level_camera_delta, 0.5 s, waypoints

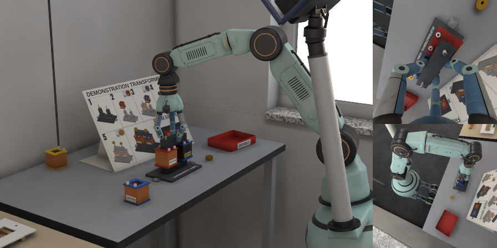R -50 592 1908, 7 100 -5, -82 9 56, 34, tips 0 -23 148, 21 15 147, -22 15 147. Base. Camera 717, 0 28 96, 100 1 0

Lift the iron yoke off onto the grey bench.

R500482500500500500485t500516494i496485495m505485495 B500500500
